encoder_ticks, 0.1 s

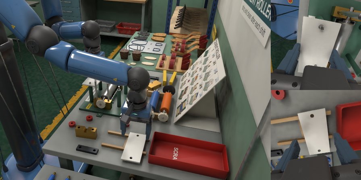R joints 1 34 48 0 -82 -92, 625 -222 915, 0 0 -100, 100 2 0, 77. L joints -31 -5 110 0 -105 121, 359 50 960, 0 0 -100, 100 0 0, 67. Torso joints 835. Base. Camera 745 -787 1467, -18 82 -54, 97 24 3
2056,2438,2589,2048,1119,1001,77,1698,1996,3301,2049,848,3420,67,835,0,0,2048

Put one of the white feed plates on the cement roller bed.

2056,2439,2589,2048,1120,1001,77,1699,1996,3296,2049,854,3419,54,835,0,0,2048
